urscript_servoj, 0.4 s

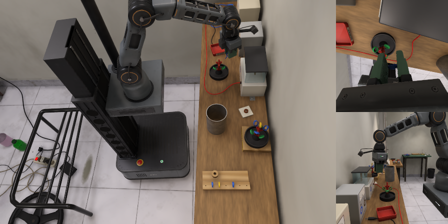R joints -5 17 97 0 61 164, 520 42 168, 7 1 -100, 35 -94 2, 20. Torso joints 462. Base. Camera 376 -771 1028, -13 52 -84, 99 1 -15
servoj([-0.0904, 0.3040, 1.6984, -0.0002, 1.0722, 2.8694])
rq_move(201)
set_torso([0.462])
set_base([0.000, 0.000, 0.0000])

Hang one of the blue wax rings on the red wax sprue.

servoj([-0.1833, 0.4026, 1.7037, -0.0047, 1.0649, 2.8855])
rq_move(203)
set_base([0.000, 0.000, 0.0001])
